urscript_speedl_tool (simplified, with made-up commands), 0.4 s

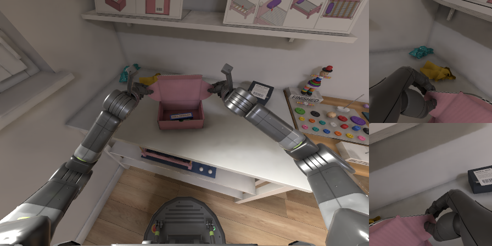R 121 360 472, -59 57 57, 70 0 72, 0, tips 14 40 123, 23 52 125, 7 55 126, -10 42 57, -22 41 52. L -157 360 463, 54 57 61, 75 0 -66, 0, tips 14 -40 123, 23 -52 124, 6 -56 126, -10 -40 58, -21 -40 53. Base. Head 0 46. Camera 515, 0 79 61, 100 0 0

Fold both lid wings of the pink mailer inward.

right: speedl(in_tool([0.000, -0.044, -0.001, -0.31, -0.01, 0.23]), a=5)
right: rq_move(255)
right: set_thumb([0.000, 0.000, 0.000])
right: set_index([0.000, 0.000, 0.000])
right: set_middle([0.000, 0.000, 0.000])
right: set_ring([0.000, 0.000, 0.000])
right: set_little([-0.001, 0.002, -0.002])
left: speedl(in_tool([-0.001, 0.046, 0.000, 0.32, 0.01, -0.22]), a=5)
left: rq_move(255)
left: set_thumb([0.000, 0.000, 0.000])
left: set_index([0.000, 0.000, 0.000])
left: set_middle([0.001, 0.002, -0.002])
left: set_ring([0.000, 0.000, 0.000])
left: set_little([0.000, 0.000, 0.000])
set_base([0.000, 0.000, 0.000])
set_head([0.00, 0.00])
